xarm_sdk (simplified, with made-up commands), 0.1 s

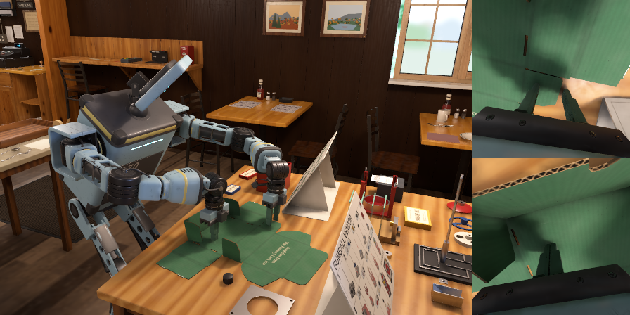R 543 -40 15, 0 -1 -100, 0 100 -1, 0. L 653 191 16, 0 -8 -100, -1 100 -8, 45. Base. Camera 1292 -989 759, -54 77 -34, 82 57 1
right.set_servo_cartesian([542.6, -39.8, 14.8, -179.7, -0.1, 179.7])
right.set_gripper_position(0)
left.set_servo_cartesian([653.1, 191.4, 16.5, -175.2, -0.1, -179.7])
left.set_gripper_position(344)
base.move(0.0, 0.0, 0.0)

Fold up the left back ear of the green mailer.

right.set_servo_cartesian([542.8, -39.8, 0.8, -179.7, -0.5, 179.8])
right.set_gripper_position(39)
left.set_servo_cartesian([654.5, 184.7, 9.7, -175.2, -0.1, -179.7])
base.move(0.0, 0.1, 0.0)
